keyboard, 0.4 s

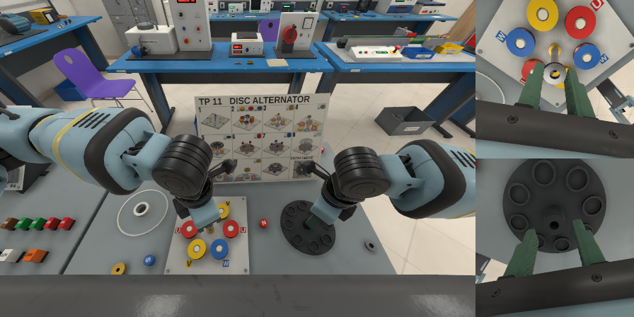R 215 445 166, 0 100 0, 71 0 71, 44. L -80 400 148, 0 100 0, 50 0 -87, 27. Base. Head 0 50. Camera 519, 0 77 64, 100 0 0

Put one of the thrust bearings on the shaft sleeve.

L> a1 f17 s1 x10
